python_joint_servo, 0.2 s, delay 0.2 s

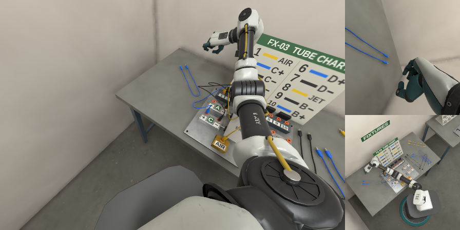R joints 71 46 54 63 -83 -83, 645 -569 138, 48 -21 -85, 58 80 13, 11, tips 18 29 106, 17 66 108, 7 43 74, -10 40 66, -21 39 59. Torso joints 208. Base. Head -27 48. Camera 142 -41 487, 46 -30 -84, -45 -89 7
arm.servo_j([1.234, 0.800, 0.946, 1.106, -1.456, -1.449])
arm.gripper.move(0.011)
arm.move_thumb(0.018, 0.029, 0.106)
arm.move_index(0.017, 0.066, 0.108)
arm.move_middle(0.007, 0.043, 0.074)
arm.move_ring(-0.010, 0.040, 0.066)
arm.move_little(-0.021, 0.039, 0.059)
torso.move(0.208)
base.move(0.000, 0.000, 0.000)
head.move(-0.469, 0.838)

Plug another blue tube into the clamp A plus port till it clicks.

arm.servo_j([1.234, 0.800, 0.947, 1.106, -1.456, -1.448])
arm.move_index(0.017, 0.066, 0.107)
arm.move_middle(0.007, 0.044, 0.075)
base.move(-0.034, -0.057, 0.105)
